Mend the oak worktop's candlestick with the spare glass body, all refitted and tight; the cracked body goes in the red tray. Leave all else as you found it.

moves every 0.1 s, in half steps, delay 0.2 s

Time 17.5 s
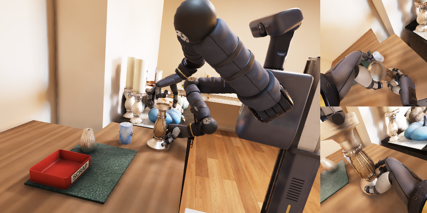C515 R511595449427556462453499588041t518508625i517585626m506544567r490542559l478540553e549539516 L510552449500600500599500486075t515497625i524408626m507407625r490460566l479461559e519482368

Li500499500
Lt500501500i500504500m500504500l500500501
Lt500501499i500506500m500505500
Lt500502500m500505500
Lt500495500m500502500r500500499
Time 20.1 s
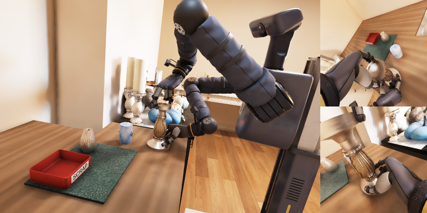C515 R511595449427556462453499588041t518508625i517585626m506544567r490542559l478540553e549539516 L510553449500600500569500573067t514494625i524413626m507412625r491458556l478458551e519476394

L498502500500550498500t500502500
L498500500502578498500t500501500i500497500m500498500r499500503l500501504e500504438
L500500500502600500500r499501504l500501503
L500500498500608500500t501501500r499501507l501502506
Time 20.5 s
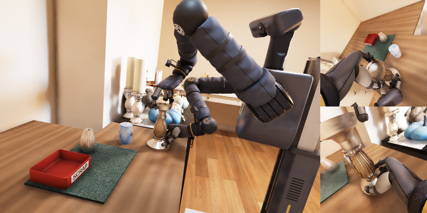C515 R511595449427556462453499588041t518508625i517585626m506544567r490542559l478540553e549539516 L510553449500600500578500562074t514498625i524410626m507409625r491458556l478458551e518477391

L498500500500610500500e500540386
L498502500500610500500r500501505l500500503
L500500500502608500500r500500502l500500502e510562386
L500500500502600500500r500500502
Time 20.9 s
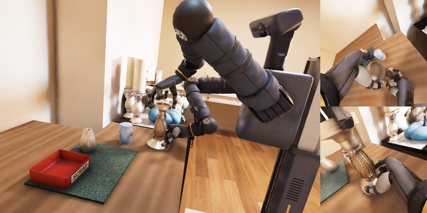C515 R511595449427556462453499588041t518508625i517585626m506544567r490542559l478540553e549540516 L510553449500600500599500489076t515499625i524408626m507408625r490459563l479461557e518482370

L498502498500592500500
L498502500500588498500
Rt496505500i499494500m500501499l501501500 L498500502502584498500
L496500502502582500500l500500501
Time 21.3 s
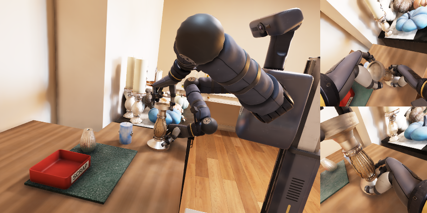C515 R511595449427556462453499588041t518509625i517585626m506544567r490542559l478540553e549539516 L510553449499600499565500424077t515499625i524408626m507408625r490460566l478461559e520495350

L496502500500584500500e480558499
Rt496506500 L498502500500590500500e467574516
L498502500500596500500
L498502500500604500500l501500500
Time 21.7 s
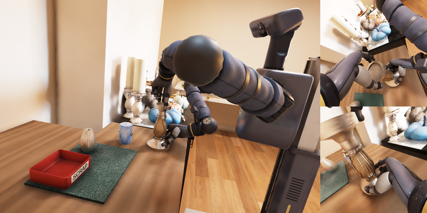C515 R511595449427556462453499588042t518509625i517585626m506545566r490542559l479541553e549539516 L510553449500600500501500400077t515499625i524408626m507408625r490460566l478461560e516510347

Ri498493500r500501499l500500499 L498500500500608500500
Rm500500499 L498502502500610500500
Rt496507500 L498502502500610500500e464506592
Ri499492500r500500499 L498502500500610500500e472492594
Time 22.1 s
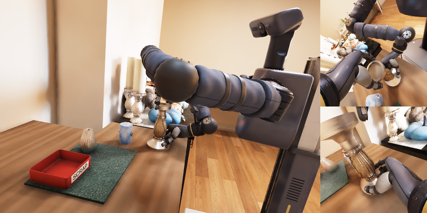C515 R511595449427556462453500588041t518509625i517585626m506545566r490542558l478541553e549539516 L510553449500600500431500428077t515499625i524408626m507408625r490460566l479461560e508517361

Rt497508499m500500499l500501499 L498500500500610500500
Ri499491499m500500498r500500498 L498500500498612502500e484490595
Rt497509499r500501498 L498502502498612502500e494466590
Rt496507500i498493500 L498502502498610502500e507434577
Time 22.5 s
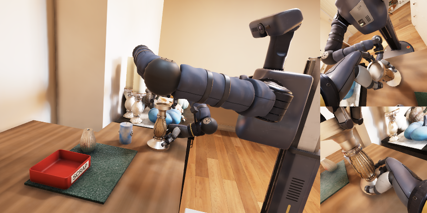C515 R511595449427556462453499588041t518509625i517585626m506545565r490542558l478541552e549540516 L510553449501600501400501491077t515499625i524408626m507408625r490460566l479461560e504516376

Rt496505500i498495500m500500501r500500501 L498500500500600502500t500496500i499504500m500505500e516422561
Rt496503500i498497500m500500502r500499502l501499501 L498498500500580502500e521424543
Rt496502500i498498500m500499504r500499503l501499502 L498500500500554502500t500496500i500504500m500505500e518446529
Ri498499500m500499504r500499503l501499503 L498502500500526500500t500496500i500504500m499500500
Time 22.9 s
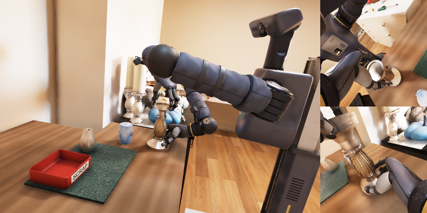C515 R511595449427556462453500588042t518508624i517585626m506545563r490543556l478542551e549539516 L510553449500600500424500565075t515499625i524408626m507409625r490460566l479461560e504505392

Rt496501500m500499504r500499503l500499503 L496502500t500496500i500499500
Rt496502500i498497500m500500503r500499503l500499503 Lt500496500i500502500m500502500
Rt496504500i498495500 Lt501484499i500509500m500509499r500500498l500500498
Rt497506500i499494500m500500499r500500499l501500500 Lt502472497i499516500m500516498r500500497
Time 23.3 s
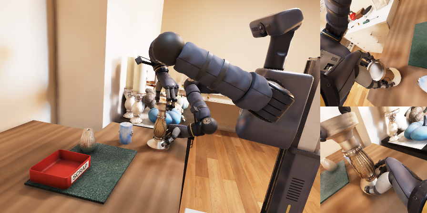C515 R511595449427556462453500588042t518508625i517586626m506543568r490541561l478540555e549539516 L510553449500600500443500582068t515494624i523411625m506411625r490460566l479461560e507499395

Rm500500498l501501498 L498502500500498500500t503469496i499517499m500517497l501500497
Rm500500497r500501498 L498502500500480500500t503470496i499517499m500517497r500500497e506484496
Rt496505500r500501498 L498502500500456500500t503474497i499515499m500515498r500500497l501499498e511472487
Rt496504500i498495500l500500499 L498502498500428500500t502477497i498513499m500513498l500500498
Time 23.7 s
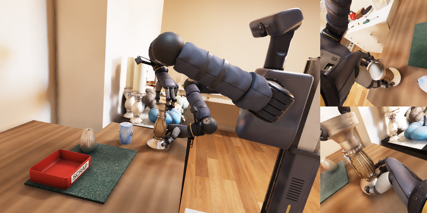C515 R511595449427556462453500588041t518509625i517585626m506544568r490541561l479540555e549539516 L510553449500600500442500582064t514492624i524413626m506413625r490460564l479461558e507499395

L498502498500408500500t502479498i498511499m500511498r500500497l500500498
L498502498500400500500t502481499i498510500m500510499l500500498
Rm500500501 L498502498500398500500t502483499i499508500m500508499r500499497l500499498e505504426
L498502498500398500500t502485499r500499497l500499498
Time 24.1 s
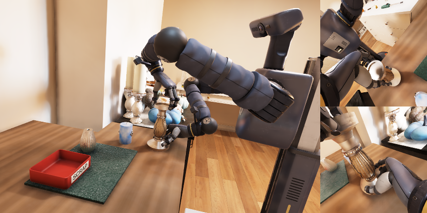C515 R511595449427556462453500588041t518508625i517585626m506544566r490542559l479540554e549539516 L510553449500600500407500537064t515493624i524413625m506414625r490460560l479460555e507497385

Rt496505500i498494500m500501500 L498502500500398500500i499508500l500499498e510524408
L498502498500398500500r500499498l500499498
Rm500500499 L498502498502398500500
Rt497506500 L500502500502400500500e540486416
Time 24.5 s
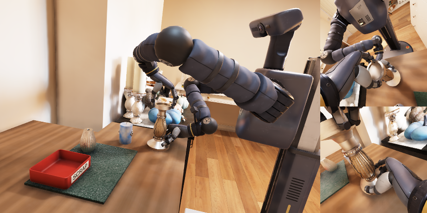C515 R511595449427556461453500588041t518508625i517585626m506544567r490542559l479540554e549540516 L510553449500600499404499472065t515493624i524413625m506414625r490459557l478459552e509498372

L500502500500402500500t502488500i499506500m500506499r500499500
Rm500500499r500500499l500501499 L500502500500416500500t501495500i500502500m500502500
Rt497507500i499493500 L500502500502436500500t500501500i500499500m500499500r500501500e527494460
Rm500501499 L500502500500464502500t500502500i500498500m500498500r500501500
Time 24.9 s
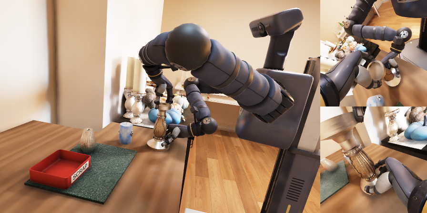C515 R511595449427556462453499588041t518509625i517585626m506544566r490542559l479540554e549539516 L510553449500600499449500414065t515493624i524413625m506414625r490458556l478458551e516497355

Rr500501499 Lt500503500i500496500m500497500
Rm500500499l500500499 L498502500500516500500t501503500i500496500m500496500
L498500500500542500500t501504500m500496500r500501504l500501501
L498502500500568500500i500498500l501502505
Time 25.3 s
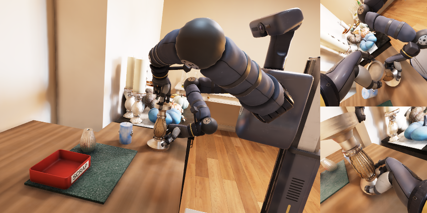C515 R511595449427556462453500588041t518509625i517585626m506545565r490542558l478541553e549539516 L510553449500600500477500403070t514496624i524411625m505411625r490459556l478458551e520496350

L498502500500586500500t500501500m501498500r500501507l500501504e462520556
L498502502500594500500l500501503
Rl501500501 L498500502500596500500r500500504l500500502e465510578
L498500502500596500500
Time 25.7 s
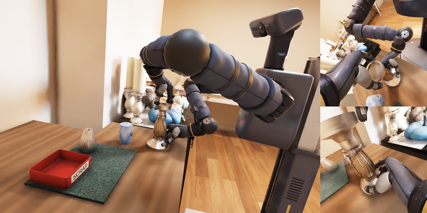C515 R511595449427556462453500588041t518509625i517585626m506544564r490543557l478541552e549539516 L510553448500600500437500423077t515500624i524407625m506408625r491460561l478460555e514501357

L498500500500594500500r500500502l500500502e474506582
L498502500498594500500
L498502500498596500500l500500502e489492581
L498502502500596500500l501501502e497484574
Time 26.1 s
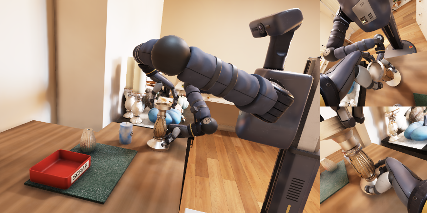C515 R511595449427556462453500588041t518509625i517585626m506544564r490543557l479541552e549539516 L510553448500600501401500483077t515499624i524407625m506407625r491460565l478460557e507503373

L498500502500594500500
L498500500500594502500e506478559
L498502500500594502500t500496500i500503500m500503500e515460549
L500500500498580500500t500494500i500505500m500505500e520452537
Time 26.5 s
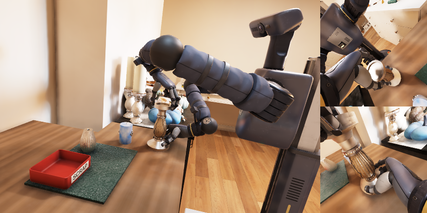C515 R511595449427556462453500588041t518509625i517585626m506544564r490543557l479541553e549540516 L510553449500600501414500551077t515499624i524407625m506407625r491460566l479461559e505502389

Rm500500501r500499501 L500500500498560500500m500505500e516464525
L498500500500534500500t500495500i500505500m500505500
Lt500494500i500502500m500502500
Lt500481499i499508500m500507499r500499498l500499498
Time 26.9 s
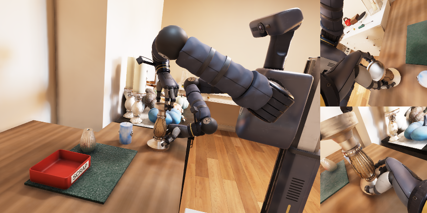C515 R511595449427556462453500588041t518509625i517585626m506544564r490543558l479541553e549539516 L510553449500600500457500590069t515495624i524411625m506411625r491460566l479461559e509493397

Lt501469497i499514500m500513498r500500497
Lt501469496i499515500m500514498l501500497
Lt501471496i499515499m500514498r500500497l501500498
L498502500500490500500t501475497i499513499m500512498r500500497l501500498
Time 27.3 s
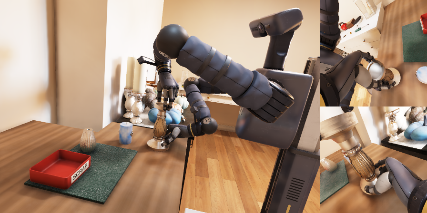C515 R511595449427556462453500588041t518509625i517585626m506544565r490542558l479541553e549539516 L510553449500600500462500592065t515493624i524413625m506413625r491460564l479460558e509493398

L498502500500468500500t500477497i499512499l500500498
L498502500500440500500t501479498i499511500m499510499r499500497l500500498e499502484
L498502500500416500500t501481499i499509500m499509499l500500498
L498502500502402500500t502483499i499508500m500508499r500499497l500499498e499500454
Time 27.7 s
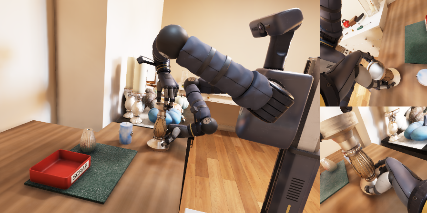C515 R511595449427556462453500588041t518509625i517585626m506544565r490542558l479541553e549539516 L510553449500600500452500588064t515493624i524413625m507413625r491460561l479461555e509494397

L498502498502396500500t502485499i499508500m500507499l500499498
L498502500500396500500t502484499r500499498
L498502500500396500500r499499498l500499499e498528416
L498502500502396500500m500508499l500499499
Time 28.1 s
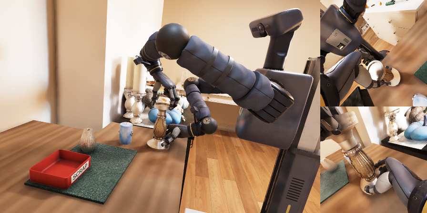C515 R511595449427556462453500588041t518509625i517585626m506544565r490542558l479541553e549540516 L510553448499600500407499538065t514493624i524413625m507413625r490460558l479460553e509494388

L498502500502396500500e510532402
L500502500500396500500t502483499i499509500r500498499
L498502500500396500500
L498502500500406500500t501491500i499505500m500505500r500499500e539484426
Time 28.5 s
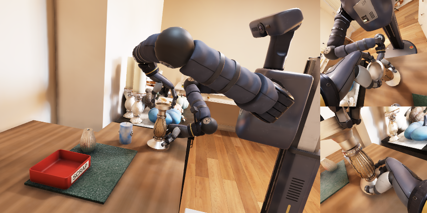C515 R511595449427556462453500588041t518509625i517585626m506544565r490542558l479541553e549539516 L510553448500600500412500453065t515493624i524413625m507413625r490459556l478459551e511500364

L498502500502424500500t500499500i500501500m500501500r500501500
L500502502502448500500t500501500i500499500m500499500
L498502500500476500500t500502500i500497500m500497500r500501500
L498502500500504500500t500503500i500496500m500496500
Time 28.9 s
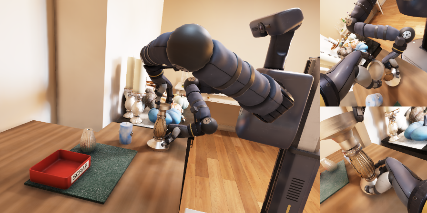C515 R511595449427556462453500588041t518509625i517585626m506544565r490542558l479541553e549539516 L510553448500600500452500412066t515494624i524412625m507412625r490458556l478458551e517498354

L498502502500532500500t501505500i500495500m500495500r500501502l500501501e487506519
L498502502498558500500t500504500i500498500m500497500r500501504l500501504
L498500500498580500500r500499505l500501503e466512560
L498500500500594500500r500500506l501501505
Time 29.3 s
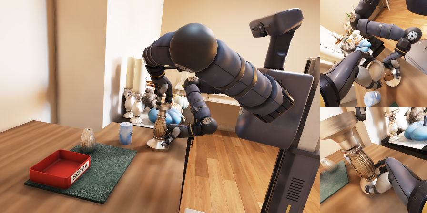C515 R511595449427556462453500588041t518509625i517585626m506544565r490542558l479541553e549540516 L510553448500600500448500415076t515498624i524407625m507407625r490459557l478459552e515499356

L498500502500600500500l500500503e465514582
L498502502500600500500t500499500r500502503l500500503e470508588
L498502502500600500500r500500502l500500502
L498502500500600500500r500500502e484502583
